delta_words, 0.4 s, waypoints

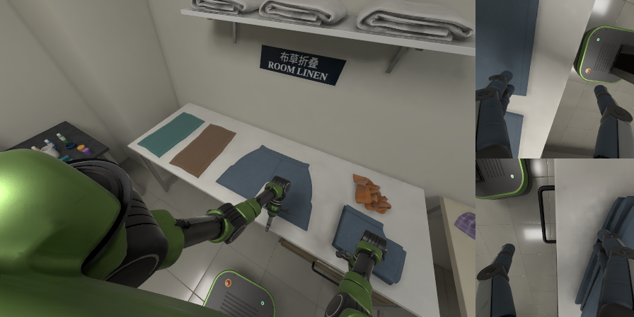R 507 954 108, 1 100 -1, 46 1 89, 126, tips 0 -73 146, 12 73 147, -12 70 148. L 181 919 348, 2 100 -2, -37 -1 -93, 126, tips 0 73 146, 12 -72 147, -12 -72 147. Base. Head 25 50. Camera 1788, 0 77 64, 100 0 0

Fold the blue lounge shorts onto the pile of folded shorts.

R right 0 tipaway 0t500499500i500500499m500507497 L right 0t500501500i500500500m500500500 B502493514
